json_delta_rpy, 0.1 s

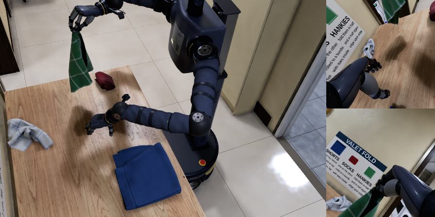R 583 -29 1247, 67 24 -71, 66 24 71, 0, tips 14 42 125, 21 50 126, 2 50 126, -13 47 122, -28 49 109. L 551 269 908, 0 0 -100, -82 58 0, 70, tips 15 -4 124, 21 -89 125, 4 -89 125, -12 -89 122, -27 -92 108. Base. Camera 628 1166 2046, -25 -62 -74, -95 31 6

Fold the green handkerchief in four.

{}
